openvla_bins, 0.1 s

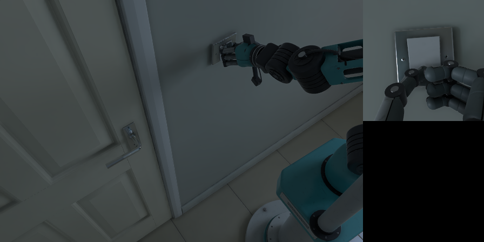R 142 -214 960, -47 -34 81, -83 49 -27, 0, tips 0 1 121, 19 9 91, 0 10 91, -19 9 91. Camera 1911, -5 -54 -84

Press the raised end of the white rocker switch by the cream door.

131 132 126 128 128 128 0 128 128 128 128 128 128 128 128 128 128 128 128
